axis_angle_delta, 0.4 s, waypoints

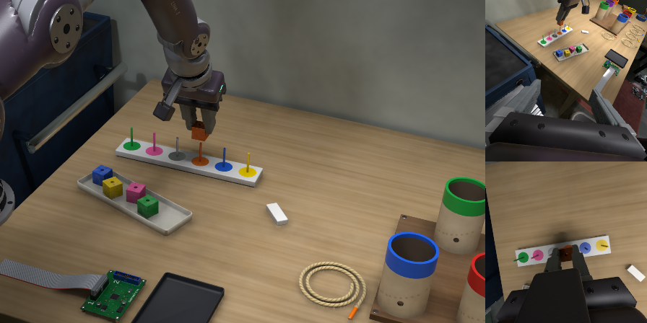R 620 -332 95, 41 -5 -91, -11 -99 0, 24. L 373 47 176, 32 -73 -60, -91 -42 2, 94. Camera -555 -598 782, 83 13 -54, 19 -98 6

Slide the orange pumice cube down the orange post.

right position: -0.3 -0.1 -1.1; rotation: 0.06 0.17 -0.98 0.4; gripper: 1.9
left position: 0.0 0.0 0.0; rotation: -0.38 -0.92 -0.06 0.1
